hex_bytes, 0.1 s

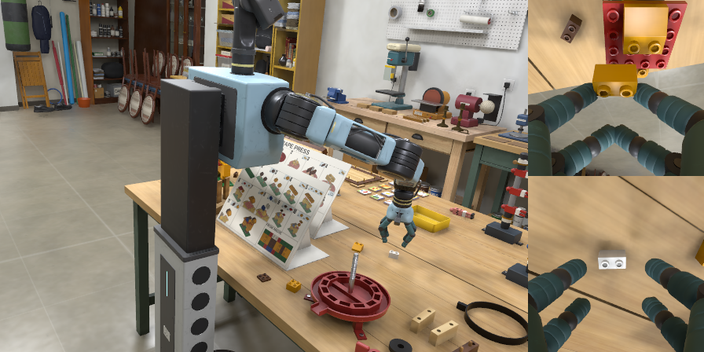R 492 646 1322, 6 99 13, -93 0 38, 46, tips 19 -31 131, 19 31 132, -19 31 131, -19 -31 131. L -145 574 2021, -17 91 38, -92 0 -39, 25, tips 19 20 130, 19 -21 131, -19 -6 125, -19 4 125. Base. Camera 1501, 2 33 94, 100 -7 0

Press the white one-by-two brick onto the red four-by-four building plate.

7D27FA87D80080080098680080080080080080080080080080080080080A84780B81B800804E91800800800800800800800800800800800800800800800
